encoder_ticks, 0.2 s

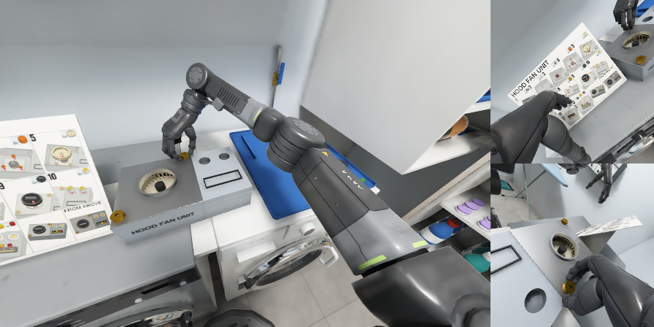R joints 99 6 -71 40 112 -94 -73, 584 2 111, 0 1 -100, -36 93 1, 26, tips 15 26 124, 24 67 126, 6 67 125, -10 40 66, -22 39 60. L joints 124 100 -75 124 97 -92 20, 332 422 204, 0 0 -100, -100 9 0, 96, tips 15 12 123, 21 -106 124, 4 -106 125, -13 -107 122, -28 -104 102. Torso joints 204. Base. Head -20 35. Camera 143 -28 445, 69 -28 -67, -34 -94 5
3173,2113,1244,2502,3326,984,1220,26,15,26,124,24,67,126,6,67,125,-10,40,66,-22,39,60,3462,3186,1197,3455,3153,1002,2275,96,15,12,123,21,-106,124,4,-106,125,-13,-107,122,-28,-104,102,204,0,0,2048,1820,2446

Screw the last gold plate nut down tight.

3185,2072,1244,2419,3324,927,1125,5,15,31,124,24,61,126,6,63,125,-10,40,66,-21,39,60,3463,3185,1197,3457,3153,1001,2277,96,15,12,123,21,-106,124,4,-106,125,-13,-107,122,-28,-104,102,204,0,0,2048,1820,2446
